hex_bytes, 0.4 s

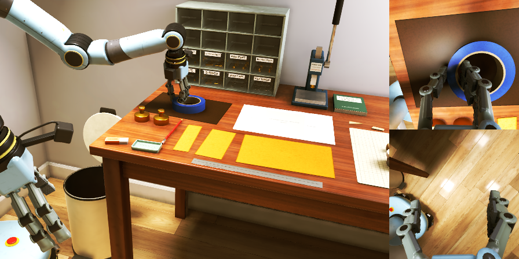R -219 402 479, 33 92 21, 40 7 -92, 104. L -44 466 1174, 4 98 21, 89 6 -45, 23. Camera 1229, 1 44 90, 100 -3 0

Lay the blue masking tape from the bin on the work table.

8008008008008008000008067FE7E28008008008AD
